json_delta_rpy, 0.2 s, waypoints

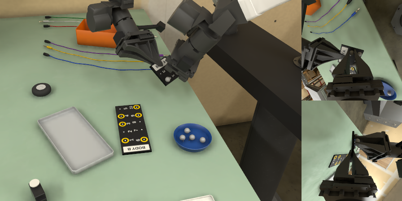R 447 -73 96, -15 84 -52, -27 47 84, 5. L 408 -58 96, 28 -48 -83, -71 48 -51, 15. Camera 776 644 563, -32 -73 -60, -93 38 3

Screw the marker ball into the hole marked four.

{"right": {"grip": 0.00}, "left": {"position": {"x": -0.7, "y": 0.9, "z": 2.0}, "rotation": {"roll": 5.3, "pitch": -6.7, "yaw": -13.5}, "grip": 0.17}}
